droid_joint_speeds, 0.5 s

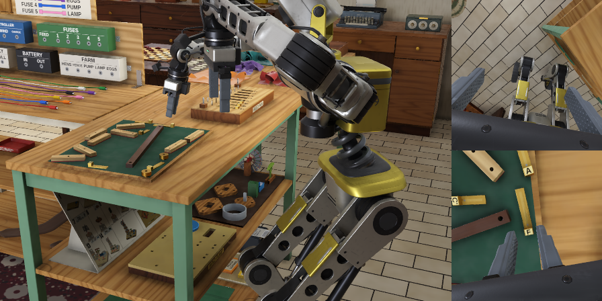R joints 61 95 -67 109 -97 76 43, 367 -486 822, 18 -9 -98, -46 -89 0, 27. L joints 125 45 -89 114 123 -103 72, 333 160 1040, 0 0 -100, 0 -100 0, 110. Torso joints 291. Base. Camera 571 1342 1371, -20 -92 -35, -98 21 1

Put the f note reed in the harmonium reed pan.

[-0.06, -0.01, -0.06, -0.01, -0.04, -0.11, 0.02, 0.75, 0.00, 0.00, 0.00, 0.00, 0.00, 0.00, 0.00, 0.00, 0.000, 0.000, 0.000, 0.000]
